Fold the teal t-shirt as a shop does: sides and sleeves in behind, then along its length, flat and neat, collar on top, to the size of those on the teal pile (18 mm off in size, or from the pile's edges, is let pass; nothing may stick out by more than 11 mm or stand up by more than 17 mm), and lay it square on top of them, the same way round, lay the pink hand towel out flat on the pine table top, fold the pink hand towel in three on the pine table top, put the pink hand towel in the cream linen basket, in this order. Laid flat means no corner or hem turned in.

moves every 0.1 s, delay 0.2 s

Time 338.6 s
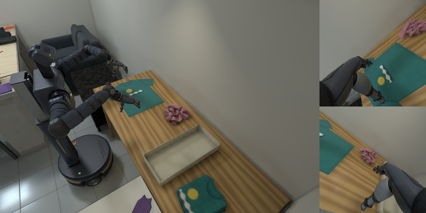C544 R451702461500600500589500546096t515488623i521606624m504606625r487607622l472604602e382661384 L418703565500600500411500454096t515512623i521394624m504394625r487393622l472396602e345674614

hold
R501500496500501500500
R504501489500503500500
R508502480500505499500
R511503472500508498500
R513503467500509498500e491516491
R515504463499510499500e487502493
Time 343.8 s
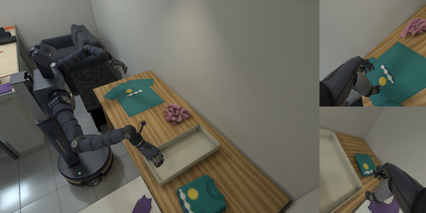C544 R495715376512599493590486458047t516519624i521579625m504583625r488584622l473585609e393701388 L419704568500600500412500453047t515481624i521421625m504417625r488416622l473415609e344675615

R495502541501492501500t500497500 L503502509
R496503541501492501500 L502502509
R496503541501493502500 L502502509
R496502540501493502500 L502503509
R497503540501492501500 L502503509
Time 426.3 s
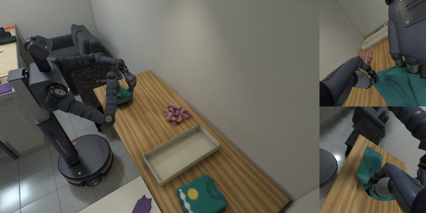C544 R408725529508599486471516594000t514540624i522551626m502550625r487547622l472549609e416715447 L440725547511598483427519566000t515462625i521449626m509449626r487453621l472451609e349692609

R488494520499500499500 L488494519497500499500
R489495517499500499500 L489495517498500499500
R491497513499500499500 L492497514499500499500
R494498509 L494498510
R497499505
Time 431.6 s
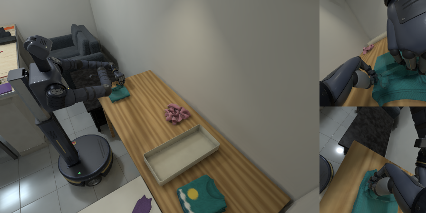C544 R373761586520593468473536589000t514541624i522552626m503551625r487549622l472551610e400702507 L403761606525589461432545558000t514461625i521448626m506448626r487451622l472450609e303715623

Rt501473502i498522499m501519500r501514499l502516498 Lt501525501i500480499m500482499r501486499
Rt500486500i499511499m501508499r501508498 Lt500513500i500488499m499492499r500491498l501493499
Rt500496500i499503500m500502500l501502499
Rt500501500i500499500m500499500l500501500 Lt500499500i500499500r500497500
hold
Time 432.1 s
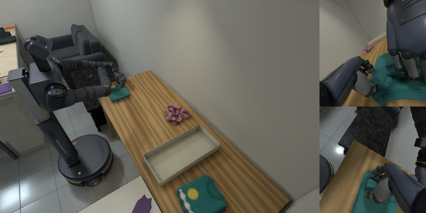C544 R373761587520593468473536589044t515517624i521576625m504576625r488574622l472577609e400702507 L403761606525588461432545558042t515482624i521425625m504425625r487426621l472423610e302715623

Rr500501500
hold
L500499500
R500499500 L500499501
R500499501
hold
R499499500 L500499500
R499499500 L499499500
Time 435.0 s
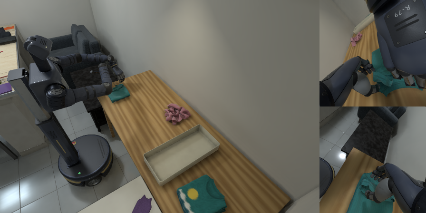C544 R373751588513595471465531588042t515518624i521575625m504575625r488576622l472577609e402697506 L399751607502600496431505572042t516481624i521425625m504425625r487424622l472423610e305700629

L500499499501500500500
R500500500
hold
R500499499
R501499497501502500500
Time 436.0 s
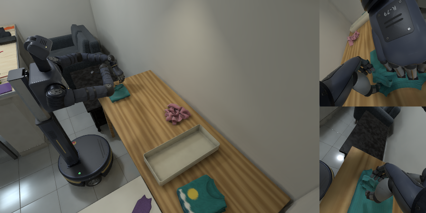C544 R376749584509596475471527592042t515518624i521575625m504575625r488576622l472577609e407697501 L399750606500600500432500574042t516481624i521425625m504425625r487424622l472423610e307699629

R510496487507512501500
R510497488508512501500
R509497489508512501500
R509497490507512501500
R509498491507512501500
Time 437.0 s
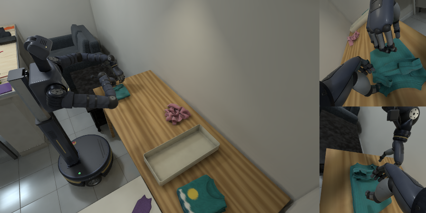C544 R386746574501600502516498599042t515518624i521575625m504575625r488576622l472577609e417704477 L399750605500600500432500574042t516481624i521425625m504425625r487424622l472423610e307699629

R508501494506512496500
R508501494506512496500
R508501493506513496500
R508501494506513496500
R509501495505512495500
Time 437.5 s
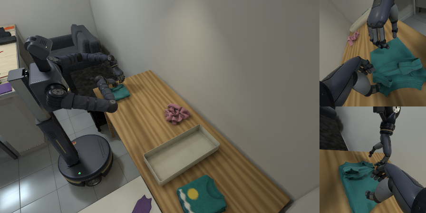C544 R391747571510599513538485591042t515518624i521575625m504575625r488576622l472577609e416709471 L399750605500600500432500574042t516481624i521425625m504425625r487424622l472423610e307699629

R509502496505512495500
R508502496506512496500
R508503496506512496500
R509503497506512496500e494508501
R509503498506512496500e494508503
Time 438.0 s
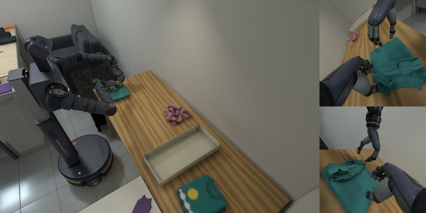C544 R396747568521596520557471577042t515518624i521575625m504575625r488576622l472577609e414715469 L399750606500600500432500574042t516481624i521425625m504425625r487424622l472423610e307699629

R508504498506512496500e493510504
R508504498506512496500e492510505
R508503499505512496500
R507504500505510497500
R505503500504507497500
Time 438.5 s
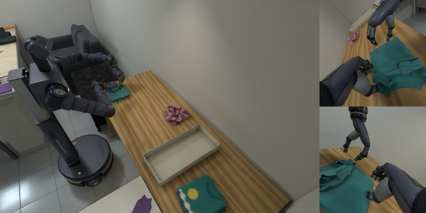C544 R401749567533591525570459558042t515518624i521575625m504575625r488576622l472577609e410720471 L399750606500600500432500574042t516481624i521425625m504425625r487424622l472423610e307699629

R504503500502506498500
R502501500501503499500
hold
hold
hold
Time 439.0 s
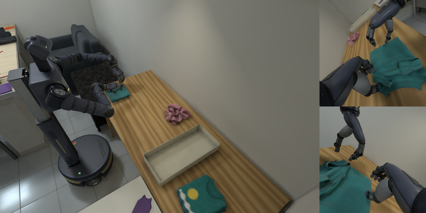C544 R404750567539588525574453548042t515518624i521575625m504575625r488576622l472577609e407724473 L399750606500600500432500574042t516481624i521425625m504425625r487424622l472423610e307699629

Rt515505501i501511500m500505502r500501500
Rt541527493i502533496m500521503r499512501l499504500
Rt551549477i505556482m500548498r498534498l496513498
Rt536564461i505550477m501560484r496553487l491531488
Rt501563455i504534477m501548480r496553477l490534482
Rt487540470i502515486r497533479l493526483
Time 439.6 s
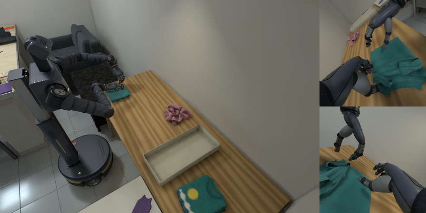C544 R404750567539588525574453548047t571563604i525628611m504622624r485610620l468593606e407724473 L399750606500600500432500574042t516481624i521425625m504425625r487424622l472423610e307699629

Rt484518488m500511491r499514488
Rt492505498m500508492r500505494l499507493
R500501500i500499500l499505495 L499500499t499505500i500495500m500496500r500496500l501495500
R500505499m500504496 L495498497501501500500t499513500i500487500m500488500r500488500l500487499
R500509498501500499500i500503496 L491496495501502501500t500521500i500480500m500480500r500482500l501484497
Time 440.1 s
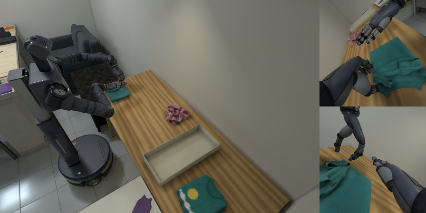C544 R404750567539588525574453548028t557603575i527641600m504651604r483644598l461620588e407724473 L399750605500600500432500574042t516481624i521425625m504424625r487424622l472423610e307699629

R501514496 L486495493502502502500t500522500i500477500m500476500r500476500l500482494e492492504
R501520496501501499500 L483494491502503502500t500519498m500481500l500487495
R501523496e496506495 L482494491503504502500i500492499
R500524496501500498500e496506495 L483496491503504503500i500497499r500495499l500496498
R500526496e495508494 L485497492503504503500l500497499
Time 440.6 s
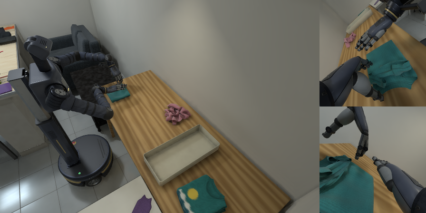C544 R405759566541587526574451547028t556604575i526640601m504653602r483645597l460623585e405727470 L391748601497600504436495577096t515510623i521397625m503395625r487396622l472398604e302696631

R501526496501500498500e494509495 L488498493503504502500r500498500
R501525497e493508496 L492500494503504503500
R500525497e493508498 L495502495503504503500
R500524498e493507499 L499505493503504502500
R500521499e494506500 L502508491503504502500
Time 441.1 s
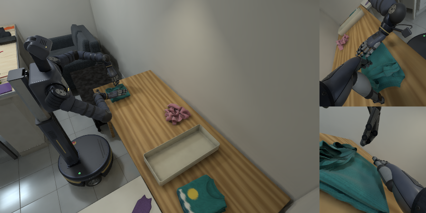C544 R405772564543586527572449546028t556604575i526640601m504653602r483645597l460623585e403730468 L386747598493599510442488581096t515512623i521395624m503394625r487393622l472397603e300695632

R500516499e495504500 L503507491502503502500
R499511499e496504500 L503506494502502501500
R499505500e498502500 L501503496
Re500501501 L500501499
R500500500
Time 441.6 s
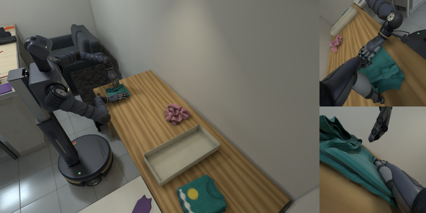C544 R405781564543586527572449546028t556604575i526640601m504653602r483645597l460623585e400733467 L386751595491598515447482583096t515512623i521395624m503394625r487393622l472397603e305696631

hold
hold
R500501499
R500502500
R500502500
R500502500
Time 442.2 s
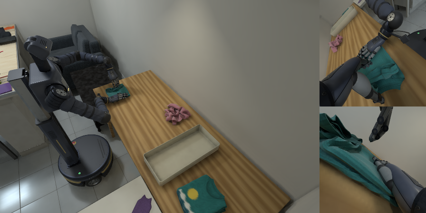C544 R405782563543586527572449546028t556604575i526640601m504654602r483645597l460623585e400734467 L386751595491598515447483583096t515512623i521395624m503394625r487393622l472397603e305696631

hold
R500502500
R500502500t500500499
R500502500
R500502500
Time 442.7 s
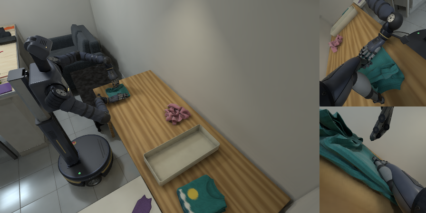C544 R405783564543586527572449546028t556604575i526641601m504654602r483645597l460623585e399734467 L386751595491598515447483583096t515512623i521395624m503394625r487393622l472397603e305696631

R500502500
R500502500i500499500
R500502500i500504495
R500502500i500505493
Rt500500501i501505492
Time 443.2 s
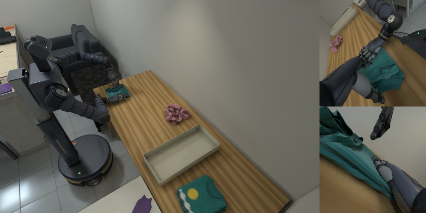C544 R405783564543586528572449546028t555604574i526639602m505654602r483645597l460623585e399734467 L386751595491598515447483583096t515512623i521395624m503394625r487393622l472397603e305696631

Ri500501497
Ri500500499
Ri500499500
R501503499i500499500
Ri501504495 L501501499
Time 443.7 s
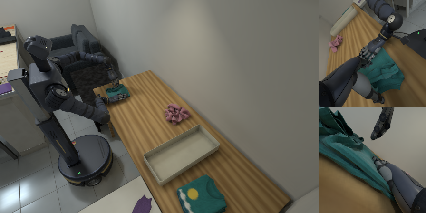C544 R405783564543586528572449546028t556604575i526641600m505654602r483645597l460623585e399734467 L386751595491598515447483583096t515512623i521395624m503394625r487393622l472397603e305696631

Ri501505493 L501503498
R501503499i501505492 L501506496
Ri501501496 L502508495
R501503500i500500499 L502509496
Ri500500499 L502511497
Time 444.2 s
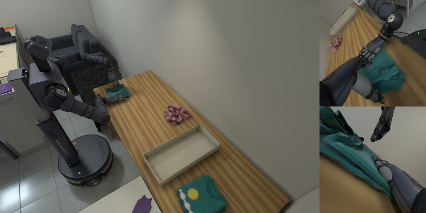C544 R405784564543586528572449546029t556604575i527643598m505654602r483645597l460623585e399734467 L387752593491598515447482583096t515512623i521395624m503394625r487393622l472397603e305697630

R501503499 L501512498
L500513500
R501504499 L499513502
L499512502
L498508504
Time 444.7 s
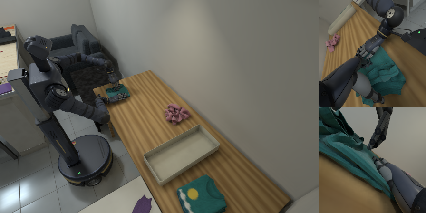C544 R405784564543586528572449546030t556604575i527643596m505654602r483645597l460623585e399735467 L387759592491598515447483583096t515512623i521395624m503394625r487393622l472397603e306700629

R501503499m500499501 L497504506
R501503499500501499500 L496501508
R501504499 L494500510
L493500511
L493501512
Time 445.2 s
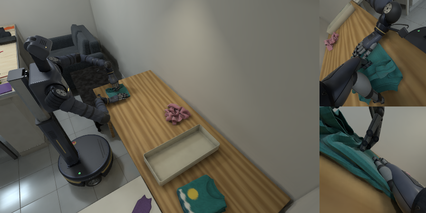C544 R405784564544586528573448545030t556604574i527643596m505653602r483645597l460623585e398735467 L385762596491598515447483583096t515512623i521395624m503394625r487393622l472397603e303700630

Rm499499500 L493501512
L494500511
Rt500500499 L494500511
L494501511
Rm500500501 L494501511
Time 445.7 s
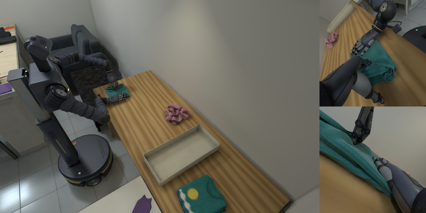C544 R405784564543586528573448545029t556604574i527643596m504653602r483645597l460623585e398735467 L381762602491598515447483583096t515512623i521394624m503394625r487393622l472397603e299699630

Rt501499500 L494501511m501501500
Rt502499501 L493501510
L493501510
L494501510
L494501511
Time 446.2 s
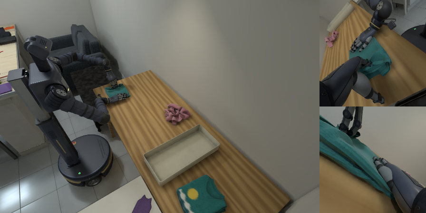C544 R405784564543586528573448545029t555604574i527644596m504653602r483645597l460623585e398735467 L377762607491598515447483583096t515512623i521394624m504394625r487393622l472397603e295698631

L494501511e494493502
L494501511e495493502
L494501511e494499500
L494501511e494499500
Rm501500500 L494501510
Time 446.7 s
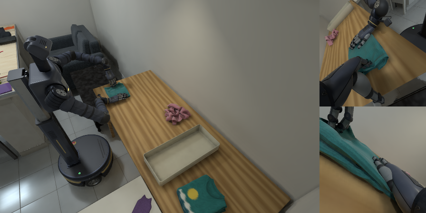C544 R405784564543586528573448545030t556604574i527644596m504653602r483645597l460623585e398735467 L374763613491598515447483583096t515512623i521394624m504394625r487393622l472397603e292696632

L495500509
L495497508
L496492508
Rt500500501 L497489506
Rm499500501 L499490503
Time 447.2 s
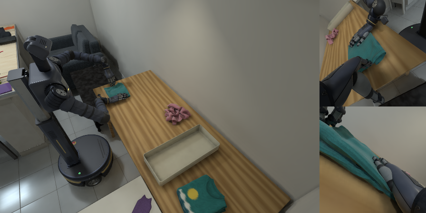C544 R405784564543586528573448545030t556604574i527644596m505653602r483645597l460623585e398735467 L370762618491598515447483583096t515512623i521394624m504394625r487393622l472397603e288695632

L501491501
Rt501499500 L502491499
Rt500500501m500501499 L504490498
Rm500501498 L505490498
Rm500501498 L506491496
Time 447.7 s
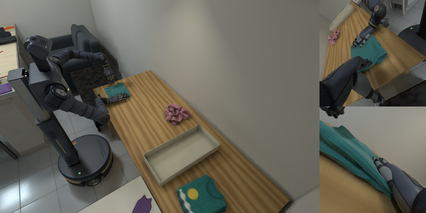C544 R405784564543586528573448545030t556604575i527644596m504654602r483645597l460623585e398735467 L370756619491598515447483583096t515512623i521394624m504394625r487393622l472397603e287693632

Rm500501498 L507491495
Rm500502497 L509492494
Rt500500499m500502497 L510492494
Rm500502496 L508494494
Rm500502496 L506496495
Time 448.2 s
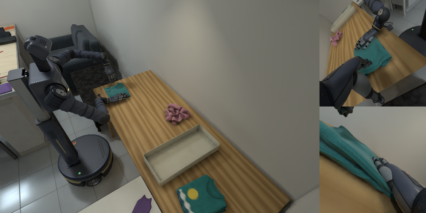C544 R405784564543586528573448545030t555604575i527644596m504653603r483645597l460623585e398735467 L374751617491598515447483583096t515512623i521394624m504394625r487393622l472397603e290692633

Rm500502495 L504498497
Rt502500500m500503493 L502499499
Rm500504491
Rm500500501
Rm500498504
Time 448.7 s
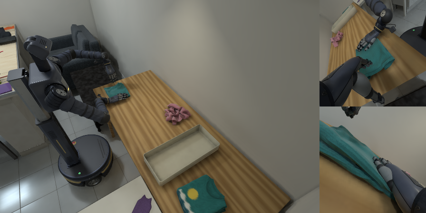C544 R405784564543586528573449545030t556604574i527644596m505655598r483645597l460623585e398735467 L376749615491598515447482583096t515512623i521394624m504394625r487393622l472397603e293693633

Rt501499501m500497505
R501502499m500498503
R501500499
R501499499t499500501
R501497499
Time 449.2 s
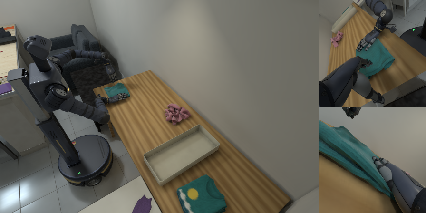C544 R405784564543586528573449545031t557603574i527644596m505654601r483645597l460623585e398735467 L376749615491598515447483583096t515512623i521394624m504394625r487393622l472397603e293693633

R501497499t498501500
R502499498
R502500497
R502500497
R502500497
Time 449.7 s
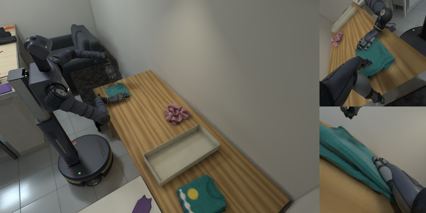C544 R405783563544586527573448545030t556604575i527644596m505654602r483645597l460623585e399734467 L376749615491598515447483583096t515512623i521394624m504394625r487393622l472397603e293693633

R502500497t501500500
R502500497
R502500496t502499500
R502500496t499500500
R502500497t499500500
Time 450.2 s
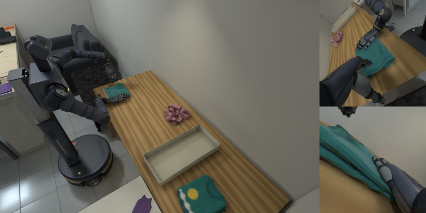C544 R406782562544586527572448545030t557603574i527644596m505654602r483645597l460623585e399734465 L376749615491598515447483583096t515512623i521394624m504394625r487393622l472397603e293693633

R502500498t498501500
hold
hold
hold
Rt501500500
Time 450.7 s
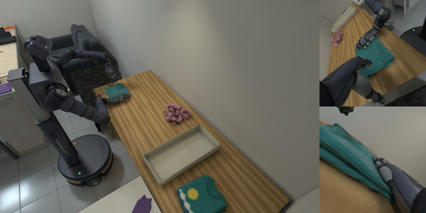C544 R407782560544586527572448545030t555604574i527644596m505654602r483645597l460623585e400734464 L376749615491598515447483583096t515512623i521394624m504394625r487393622l472397603e293693633

Lt500489502i500505501m500505500r500505500l500504502
Rt499500500 L501500498t500482502i500512501m500512500r500512500l500510505
Rt497501500 L502500496501500501500t500483501i500513500m500512500r500512500l500510505
Rt496501500 L503500495t500488500i500511500m500512500r500511500l500511503
Rt499501500 L503500493501500501500t500488500i500512500m500512500r500512500l500511502
L504501492502500501500t500486500i500513500m500512500r500512500l500512501
Rt503499500 L504501492503500501500t500486500i500512500m500512500r500512500l500512500
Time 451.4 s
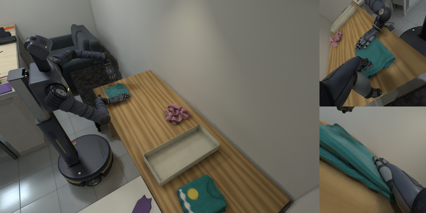C544 R407782560544586527572448545029t554605574i527644596m505654602r483645597l460623585e400734464 L377749614490598516447481583071t515494624i521409625m504407625r487406622l473409609e294693632

L504502492502500502500t500490500i500512500m499512500r500512500l500511500
R500501499 L503502492502500502500t500491500i500512500m499512500r500512500l500511500
L503502493502500501500t500492500i500512500m500512500r500512500l500504500
L503502494502500501500t500497500i500505500m500507500r500506500l500505500
L503503494502500501500t500497500i500504500m500505500r500506500
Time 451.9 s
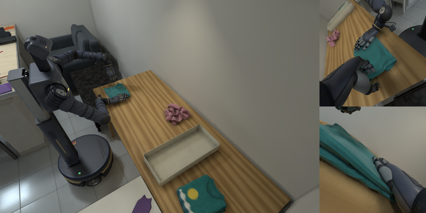C544 R407783560544586527573448545030t556604574i527644596m505654602r483645597l460623585e400734464 L379750609487597520448476582030t515475625i521431625m504428625r487428622l472430609e298694632

L503503494502500501500t501498499m500501499l500503500
L503503495502500502500t501490497i500506498m500502499
R500501500 L502503496502500502500t500497499i500502499m500501500
L502504496502500501500t501493498i500504499m500503500
L501504496503500501500t501490497i500505499m500504499
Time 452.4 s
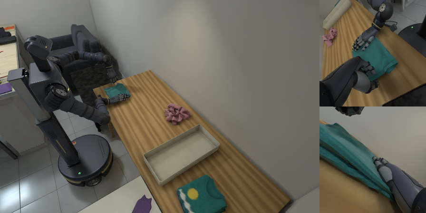C544 R407783560544586527573448545030t556604574i527644596m505654602r483645597l460623585e400734464 L381752606485596523448472581018t515469624i521437625m504435625r487435622l472433609e301695631

Rt499500500 L501504497503500501500t500505501i500497501m500499500
L501503498502500501500t499508503m500499501
R500501500 L501504499501500501500
L500505500501500501500e503498500
Rt501500500 L500506500
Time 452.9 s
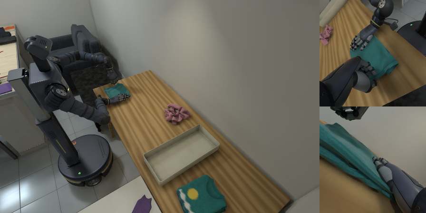C544 R407783560544586527573448545030t555604574i527644596m505654602r483645597l460623585e400734464 L381754605482594528449467580015t516467623i521438625m504436625r487436622l472433609e304696631

R500501500 L500506500
L499507500
R500501500 L499507500
L500507501
R500502500 L500507501
